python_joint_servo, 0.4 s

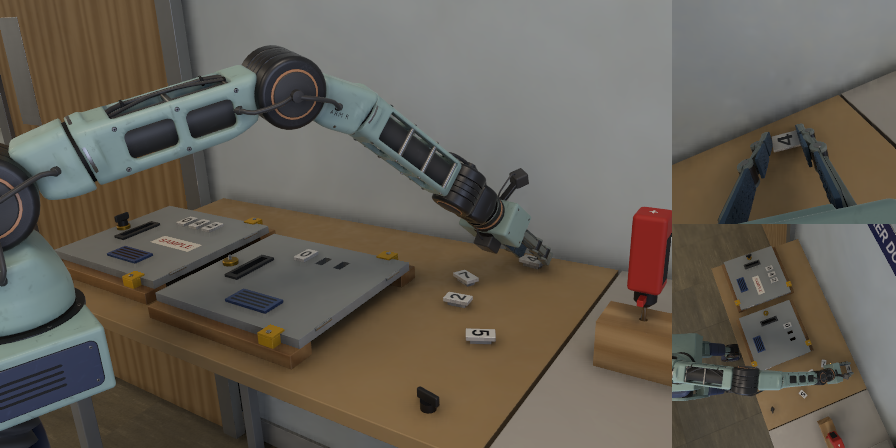R joints 11 73 7 58 -102 -8 -95, 880 -50 32, 76 11 -64, 14 -99 0, 43. Torso joints 365. Base. Camera -40 -797 533, 52 78 -34, 82 -57 -7
arm.servo_j([0.186, 1.275, 0.127, 1.005, -1.775, -0.143, -1.650])
arm.gripper.move(0.043)
torso.move(0.365)
base.move(0.000, 0.000, 0.000)

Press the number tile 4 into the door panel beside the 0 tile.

arm.servo_j([0.189, 1.263, 0.135, 1.020, -1.769, -0.134, -1.658])
arm.gripper.move(0.034)
